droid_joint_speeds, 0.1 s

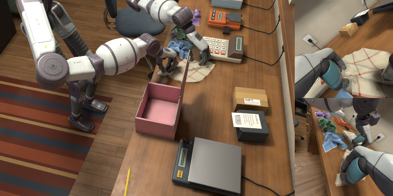R joints 75 41 -77 106 53 -48 10, 645 -13 770, 1 1 -100, 57 82 1, 9, tips 22 44 152, 29 73 154, 6 74 154. L joints 50 22 -32 97 15 -74 29, 772 120 771, 1 0 -100, -100 8 -1, 34, tips 22 -30 153, 30 -85 154, 6 -85 154. Torso joints 476. Base. Camera 1005 -1024 1743, -28 60 -75, 91 42 0

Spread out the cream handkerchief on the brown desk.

[0.00, 0.00, 0.00, 0.00, 0.00, 0.00, 0.00, 0.90, 0.000, 0.000, 0.000, 0.000, 0.000, 0.000, 0.000, 0.000, 0.000, 0.00, 0.00, 0.00, 0.00, 0.00, 0.00, 0.00, 0.71, 0.000, 0.000, 0.000, 0.000, 0.000, 0.000, 0.000, 0.000, 0.000, 0.000, 0.000, 0.000, 0.00]
